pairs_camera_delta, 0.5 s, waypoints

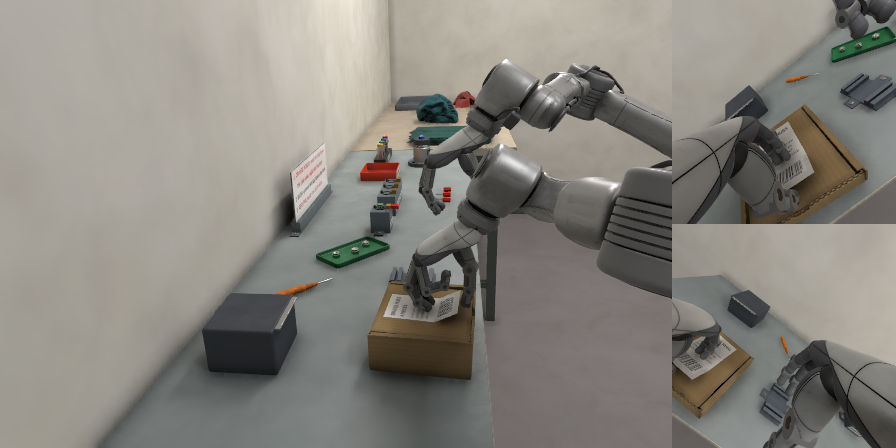R 216 -35 1019, 12 94 32, -98 5 20, 62, tips 9 -6 133, 25 77 135, 5 69 133, -11 78 131. L 183 125 898, 18 94 30, 95 -9 -29, 43, tips 14 -21 134, 25 -79 135, 6 -82 135, -11 -44 70. Base. Camera 509, -7 -94 -33

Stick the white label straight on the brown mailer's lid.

R: position x=+1 y=-1 z=-1 rotation rx=+0.3 ry=-0.3 rz=+0.4 grip=-1 thumb thumb_x=+0 thumb_y=+0 thumb_z=-1 index index_x=+0 index_y=+0 index_z=+0 middle middle_x=+0 middle_y=+0 middle_z=+0 ring ring_x=+0 ring_y=+0 ring_z=+0 | L: position x=+34 y=+5 z=-9 rotation rx=-0.4 ry=-0.1 rz=+0.1 grip=+28 thumb thumb_x=-2 thumb_y=+11 thumb_z=+0 index index_x=+1 index_y=-19 index_z=+0 middle middle_x=+1 middle_y=-13 middle_z=+0 ring ring_x=+0 ring_y=+0 ring_z=+1 | base forward=-1 left=+0 turn_left=+0.0
